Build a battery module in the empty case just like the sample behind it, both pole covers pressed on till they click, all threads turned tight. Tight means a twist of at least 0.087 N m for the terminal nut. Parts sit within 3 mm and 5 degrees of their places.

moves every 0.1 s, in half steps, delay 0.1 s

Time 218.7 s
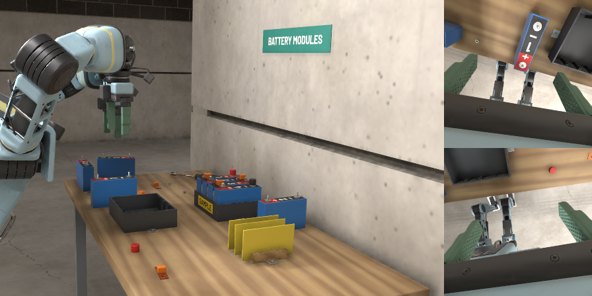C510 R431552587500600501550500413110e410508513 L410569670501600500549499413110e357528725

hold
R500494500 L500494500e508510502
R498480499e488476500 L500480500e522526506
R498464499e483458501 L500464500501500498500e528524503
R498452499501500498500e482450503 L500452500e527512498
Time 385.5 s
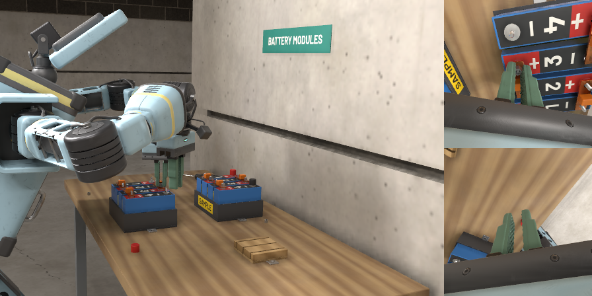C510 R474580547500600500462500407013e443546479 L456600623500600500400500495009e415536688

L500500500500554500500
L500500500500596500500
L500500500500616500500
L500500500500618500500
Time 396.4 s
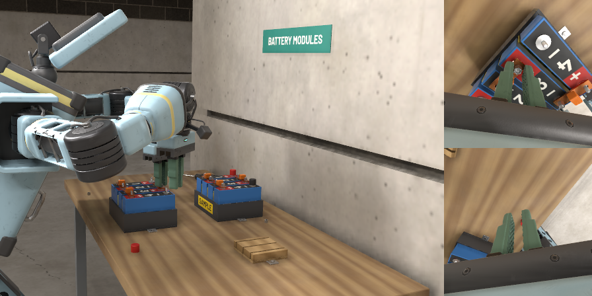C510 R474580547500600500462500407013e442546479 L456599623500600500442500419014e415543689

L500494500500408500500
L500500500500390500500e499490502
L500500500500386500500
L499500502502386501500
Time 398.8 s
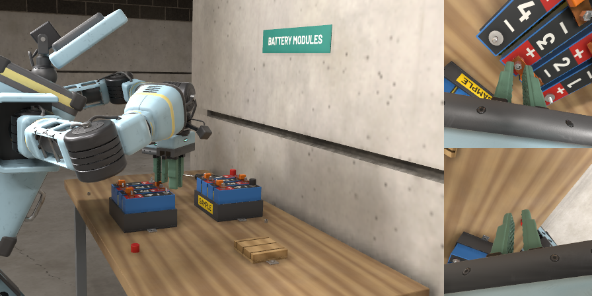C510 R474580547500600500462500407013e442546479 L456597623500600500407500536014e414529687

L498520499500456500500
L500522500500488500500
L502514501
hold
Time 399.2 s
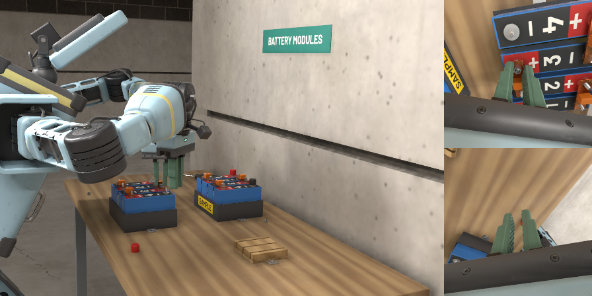C510 R474580547500600500462500407013e443547479 L456600623500600500400500495014e414528686

hold
hold
L500500500500500500486
hold
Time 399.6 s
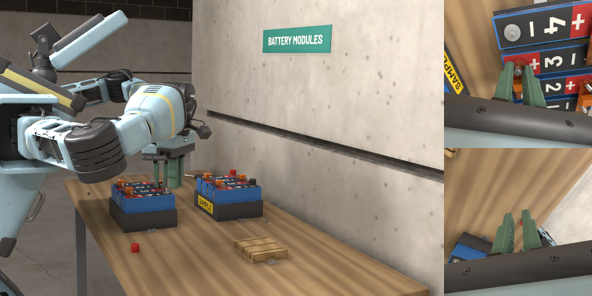C510 R474580547500600500462500407013e443547479 L456600623500600500400500495014e414528686

hold
hold
L500500500500528500500
L500500500500574500500
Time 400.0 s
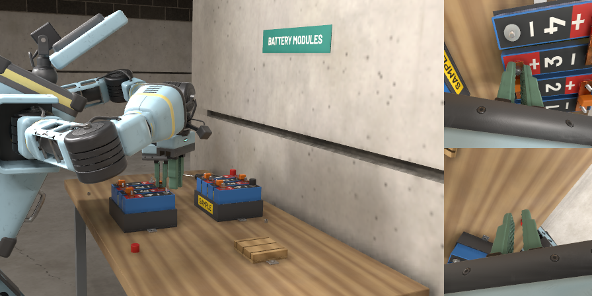C510 R474580547500600500462500407013e443547479 L456600623500600500400500498009e414528686

L500500500500606500500
L500500500500618500500
L500500500500620500500
L500500500499618502500
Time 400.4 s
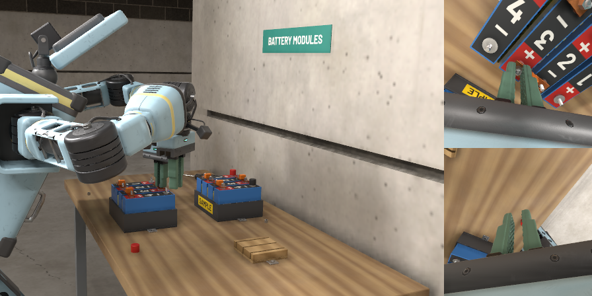C510 R474580547500600500462500407013e443547479 L456600623500600500428500569009e414531687

L500500500499618502500
L500500500500618500500e500510504
L500500500500618500500
L500500500499620502500
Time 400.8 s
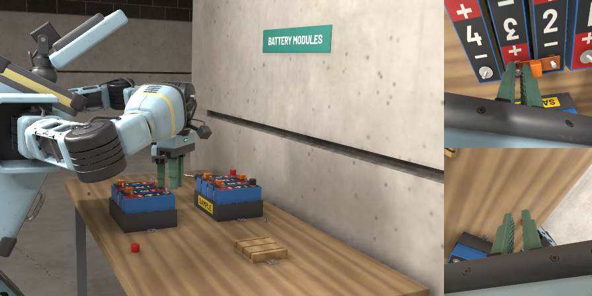C510 R474579547500600500462500407013e443546479 L456601623501600500509500600009e415535688

L500500500499618502500
L500500500499614502500
L500500500500614500500e500502500
L500500500500614500500
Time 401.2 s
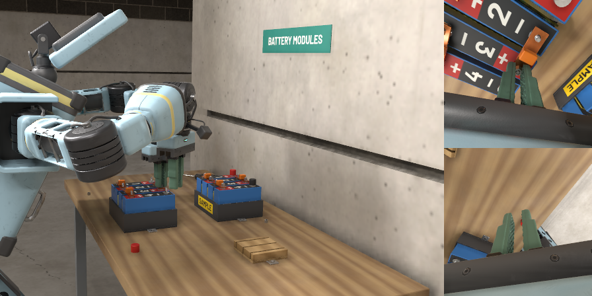C510 R474580547500600500462500407013e442546479 L456601623500600500582500557009e415538688

L500500500499614502500
L500500500499612502500
L500500500499612502500
L500500500500614500500
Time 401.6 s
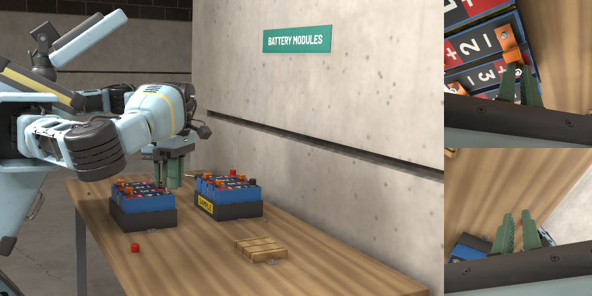C510 R474580547500600500462500407013e442546479 L456601623500600500597500476009e415539689

L500500500500614500500
L500500500499614502500
L500500500499612502500e500500500
L500500500500612500500
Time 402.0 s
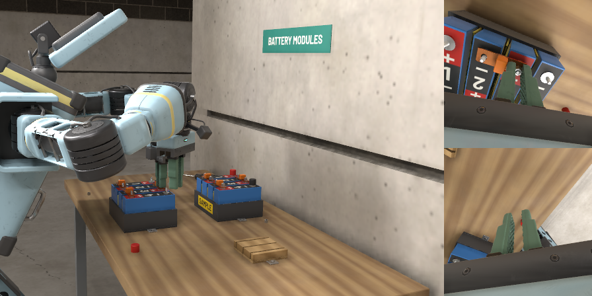C510 R474580547500600500462500407013e442546479 L456601623500600499545499411009e415542689

L500500500500614500500
L500500500500614500500
L500500500500610500500
L500500500500574500500
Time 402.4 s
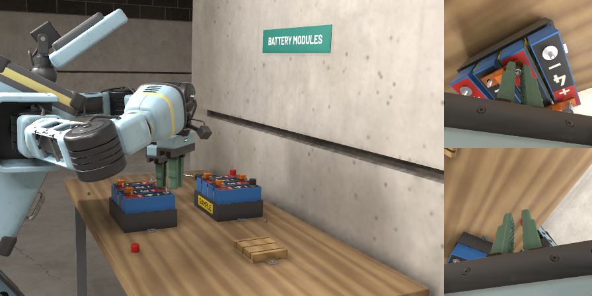C510 R474580547500600500462500407013e442546479 L456601623500600499463500407009e415542689

L500500500502530501500
hold
L500500500500500500500
L500500500500500500510
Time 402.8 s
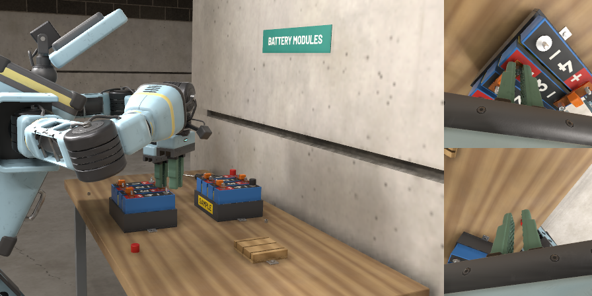C510 R474580547500600500462500407013e442546479 L456601623500600500442500418009e415543689

L500500500500500500505
hold
hold
L500498500
L500488500
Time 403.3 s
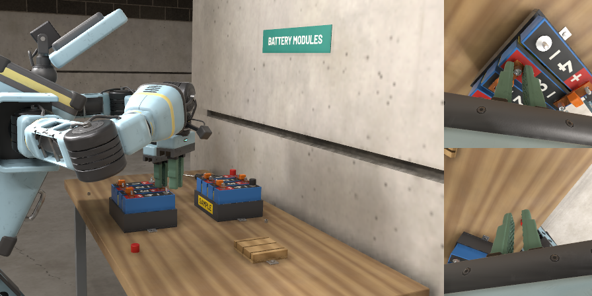C510 R474580547500600500462500407013e442546479 L456601623500600500442500418014e415543689

L500474500500498500500
L500478500500462500500
L500490500500416500500
L500498500500392500500e499490502
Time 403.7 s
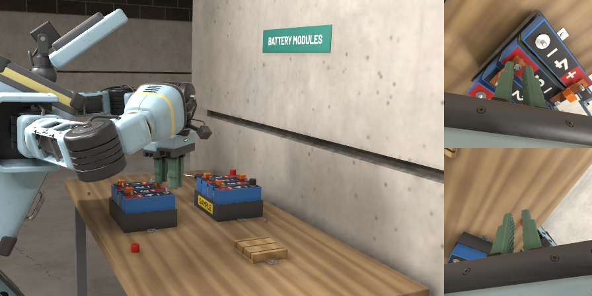C510 R474580547500600500462500407013e442546479 L456597623500600500452500412014e415541689

L500500500500388500500
L500500500500388500500
L500498500500386500500
L499502502500386500500
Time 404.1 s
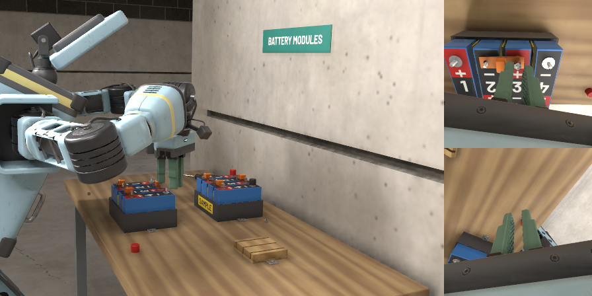C510 R474580547500600500462500407013e443547479 L456597623500600499532499405014e415539689

L500502500502388501500e497488501
L500500500502386501500
L501500498501384498500
L500500500501382498500
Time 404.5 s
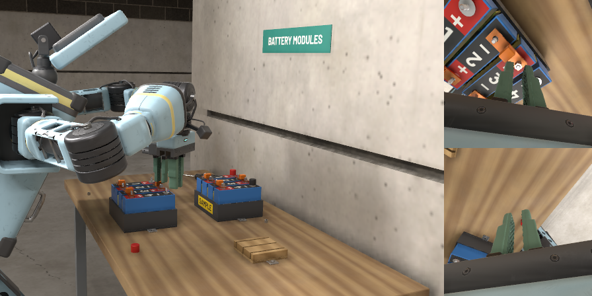C510 R474580547500600500462500407013e443547479 L456597623500600500593500462014e415537688

L500500500500382500500
L500500500500382500500
L500500500501382498500e498480496
L500500500501380498500
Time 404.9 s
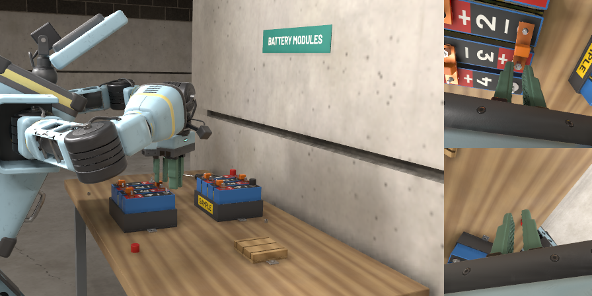C510 R474580547500600500462500407013e443547479 L456597623500600500588500548014e415535688

L500498500500380500500
L500502500500382500500
L500500500500380500500
L498500499500380500500
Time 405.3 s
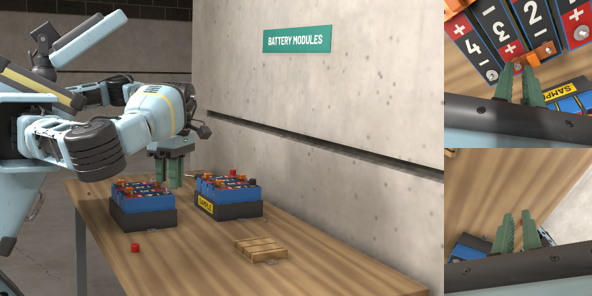C510 R474580547500600500462500407013e442546479 L456597623500600500517500599014e414531687

L500500500500380500500e497478493
L500500500500382500500
L500498500502382501500
L500500500502382501500
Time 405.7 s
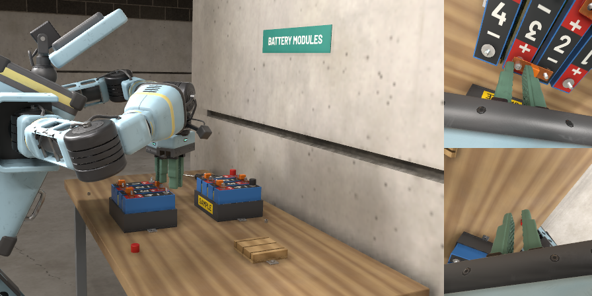C510 R474580547500600500462500407013e442546479 L456597623500600499433501575014e413527687

L500500500501380498500
L500506500501404498500
L500520500500452500500
L500526500
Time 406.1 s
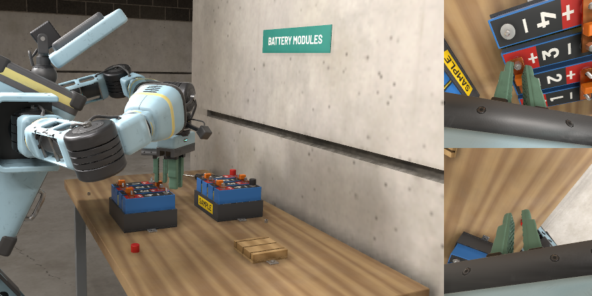C510 R474580547500600500462500407013e442546479 L456597623501600500400501502014e413524685

L500516500500498500500
hold
hold
L500498500500500500486
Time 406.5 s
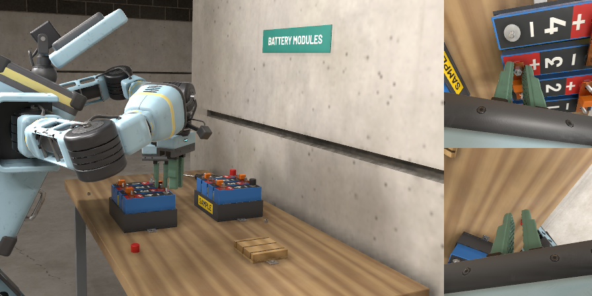C510 R474580547500600500462500407013e442546479 L456601623500600500400500495014e413525685

hold
hold
hold
L500500500500506500500
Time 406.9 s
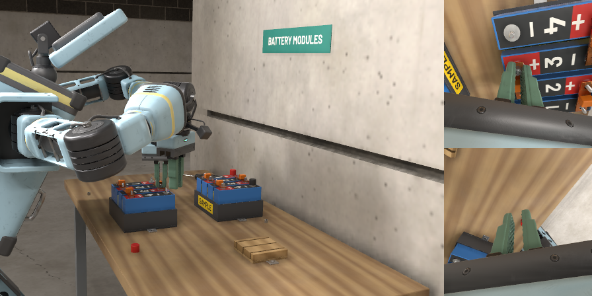C510 R474580547500600500462500407013e442546479 L456601623500600500400500495009e413525685

L500500500500544500500
L500500500499586502500
L500500500499608502500
L500500500500612500500e502514504
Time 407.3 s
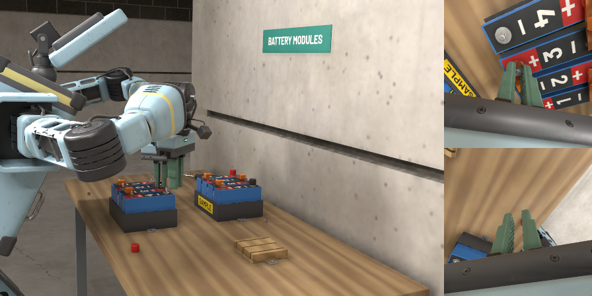C510 R474580547500600500462500407013e442546479 L456601623500600500404500528009e414527685

L500500500500612500500
L502500501500612500500
L502500501499612502500
L502500501499614502500
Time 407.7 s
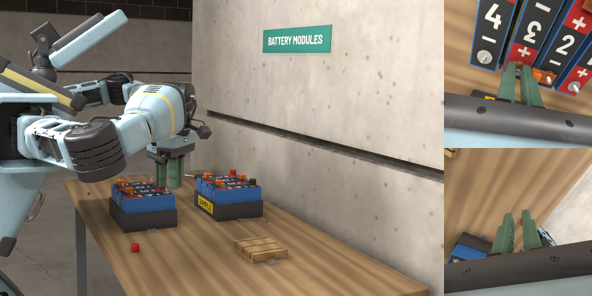C510 R474580547500600500462500407013e443546479 L456601623500600500456500590009e414531687

L500500500498614499500e502508501
L500500500498612499500
L500500500500612500500
L500500500499612502500
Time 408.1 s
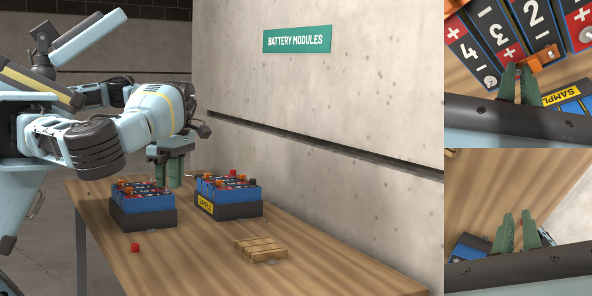C510 R474579547500600500462501407013e442545479 L456601623501600500539500592009e414533688

L500500500499612502500
L500500500500612500500
L500500500500614500500
L500500500499612502500
